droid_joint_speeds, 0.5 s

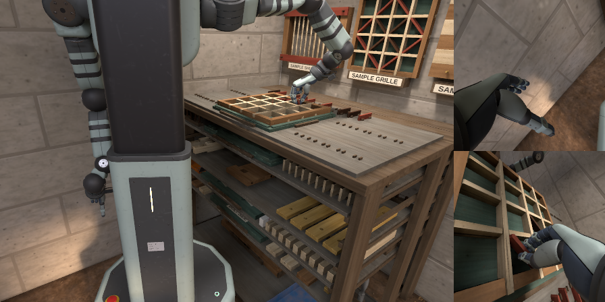R joints 121 63 -43 67 -69 -55 -97, 275 -533 880, 2 6 -100, 25 97 6, 1, tips 13 32 104, 20 46 105, 6 46 105, -8 36 47. L joints 24 1 9 53 34 66 42, 155 257 490, 7 3 -100, -90 -42 -8, 81, tips 13 10 103, 18 -89 104, 3 -89 105, -11 -90 102. Torso joints 768. Base. Camera -823 -126 1150, 91 -10 -40, -10 -99 3

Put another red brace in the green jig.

[-0.09, 0.03, 0.10, -0.04, 0.05, -0.01, -0.03, 1.00, 0.003, 0.001, -0.003, 0.000, 0.000, 0.000, 0.000, 0.000, 0.000, 0.000, 0.000, 0.000, 0.00, 0.00, 0.00, 0.01, 0.01, 0.00, 0.00, 0.00, 0.000, 0.000, 0.000, 0.000, 0.000, 0.000, 0.000, 0.000, 0.000, 0.000, 0.000, 0.000, -0.001, 0.000, 0.000, 0.000]
